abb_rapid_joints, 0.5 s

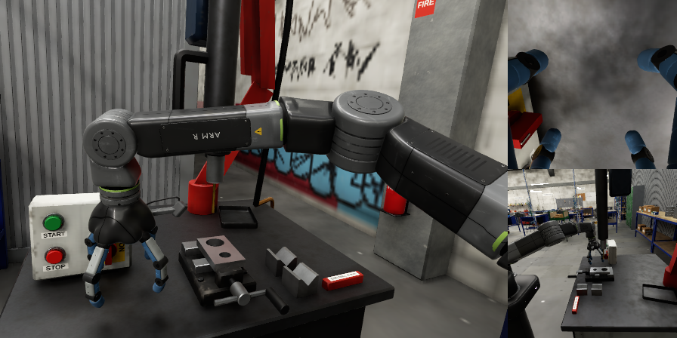R joints -4 66 72 73 107 -82 117, 510 373 851, 17 -7 -98, -70 70 -17, 112, tips 0 -63 146, 64 0 146, 0 64 146, -61 -1 147. Camera -36 416 1157, 87 -45 -19, -44 -89 8
MoveAbsJ [-4.2,66.2,72.3,73.0,107.4,-82.3,117.5], vmax, fine, tool0;
g_MoveTo 111.6;
Set_thumb [0.0,-63.4,146.4];
Set_index [64.2,0.0,146.4];
Set_middle [0.1,64.2,146.4];
Set_ring [-61.4,-0.6,147.3];

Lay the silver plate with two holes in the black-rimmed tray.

MoveAbsJ [-0.4,64.3,73.6,77.3,109.2,-82.8,118.6], vmax, fine, tool0;
g_MoveTo 111.9;
Set_thumb [0.0,-63.6,146.3];
Set_index [64.5,0.0,146.1];
Set_middle [0.1,64.5,146.1];
Set_ring [-62.9,-0.2,146.6];
